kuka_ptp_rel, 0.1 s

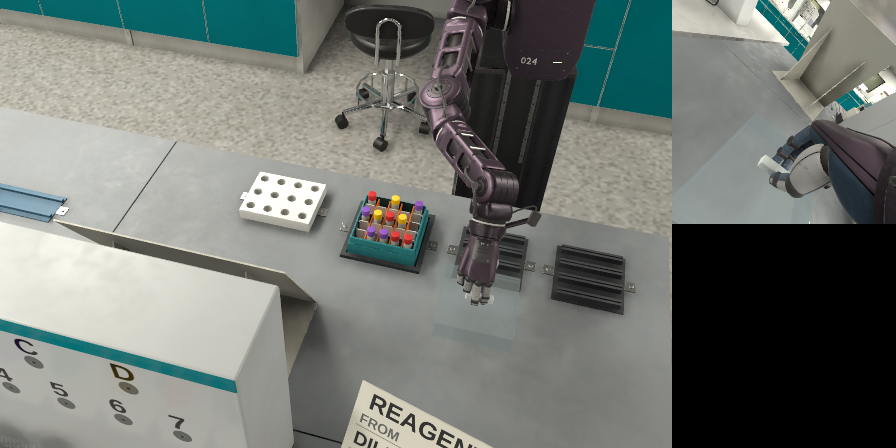R joints 78 16 -68 44 45 -65 40, 717 -138 105, 0 0 -100, 98 -17 0, 8, tips 12 28 104, 20 48 106, 5 49 105, -8 34 50, -18 33 45. Torso joints 666. Base. Camera 1581 -300 1158, -69 -8 -72, -11 99 -1

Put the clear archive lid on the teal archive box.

PTP_REL {A1 -0.32, A2 3.97, A3 0.61, A4 7.04, A5 0.28, A6 -3.09, A7 1.65}
GRIP(0.0)
